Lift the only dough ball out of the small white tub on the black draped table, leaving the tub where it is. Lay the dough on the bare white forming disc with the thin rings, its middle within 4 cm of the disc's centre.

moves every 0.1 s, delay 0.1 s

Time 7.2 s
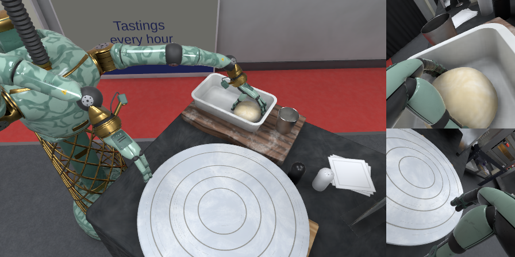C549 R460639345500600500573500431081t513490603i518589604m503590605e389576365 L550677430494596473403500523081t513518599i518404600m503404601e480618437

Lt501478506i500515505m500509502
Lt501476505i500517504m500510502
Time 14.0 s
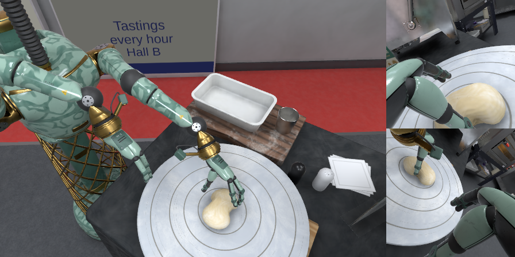C549 R460639345500600500573500431081t513490603i518589604m503590605e389576365 L515661336494589456415519549081t513512603i517413605m504409605e455613397

L477469523e487455515
L478476522e490464518
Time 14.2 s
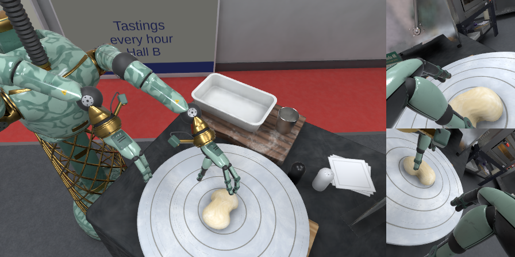C549 R460639345500600500573500431081t513490603i518589604m503590605e389576365 L511653341494589456415519549081t513511603i517413605m504409605e451601399

L481483518e494473518
L488491510e498487511
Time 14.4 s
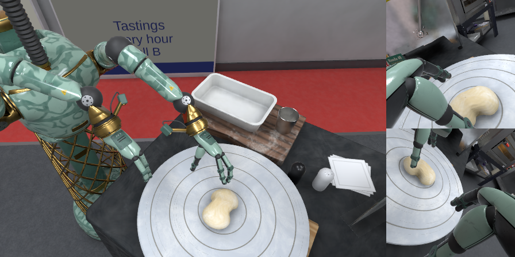C549 R460639345500600500573500431081t513490603i518589604m503590605e389576365 L506648345494589456415519549081t513511603i517413605m504409605e449592403

L494497504
hold
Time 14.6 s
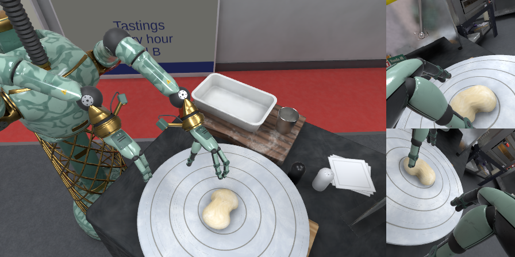C549 R460639345500600500573500431081t513490603i518589604m503590605e389576365 L505646346494590456415519549081t513511603i517413605m504409605e448588406

hold
hold
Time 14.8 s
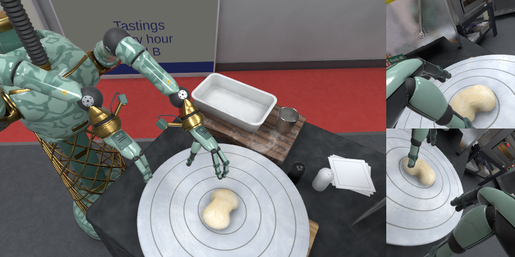C549 R460639345500600500573500431081t513490603i518589604m503590605e389576365 L505646346494590456415519550081t513511603i517413605m504409605e448588406

hold
L499500502
L499501503
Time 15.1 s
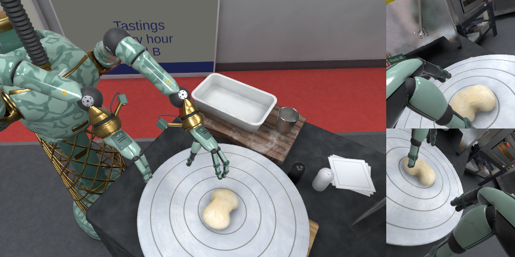C549 R460639345500600500573500431081t513490603i518589604m503590605e389576365 L505646346494590456415518550081t513511603i517413605m504409605e448588406

L499501502
hold
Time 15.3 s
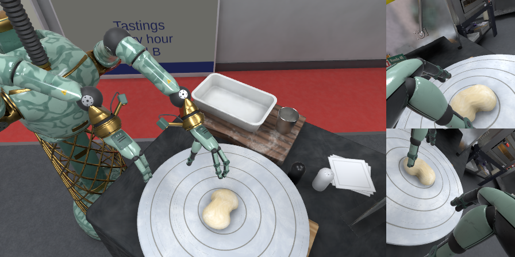C549 R460639345500600500573500431081t513490603i518589604m503590605e389576365 L505647347494590456415518550081t513511603i517413605m504409605e448588406

hold
hold
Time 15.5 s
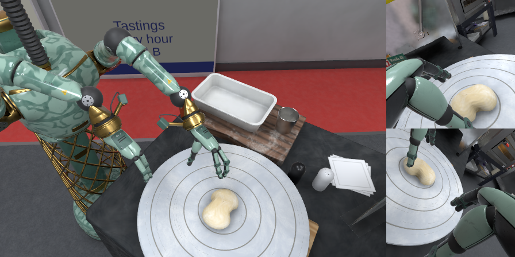C549 R460639345500600500573500431081t513490603i518589604m503590605e389576365 L505647347494590456415518550081t513511603i517413605m504409605e448588406

hold
hold
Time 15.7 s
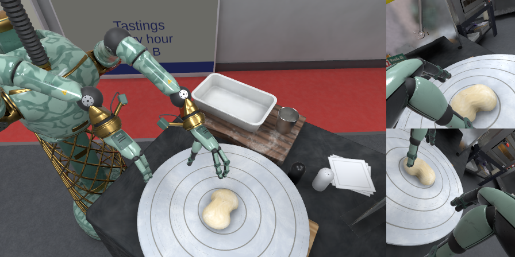C549 R460639345500600500573500431081t513490603i518589604m503590605e389576365 L505647347494590456415518550081t513511603i517413605m504409605e448588406

hold
hold
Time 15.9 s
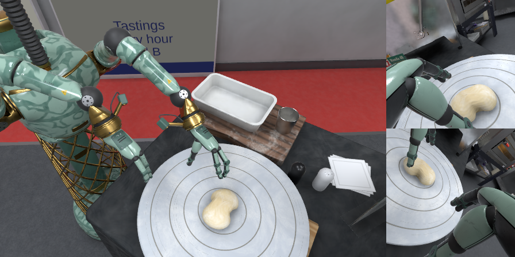C549 R460639345500600500573500431081t513490603i518589604m503590605e389576365 L505647347494590456415518550081t513511603i517413605m504409605e448588406

hold
hold
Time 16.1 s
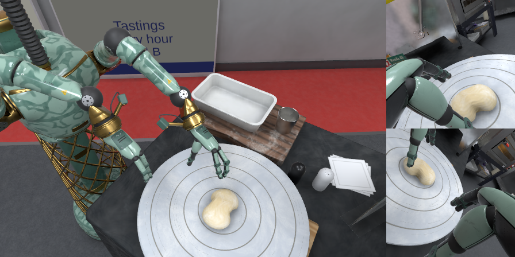C549 R460639345500600500573500431081t513490603i518589604m503590605e389576365 L505647347494590456415518550081t513511603i517413605m504409605e448588406

done
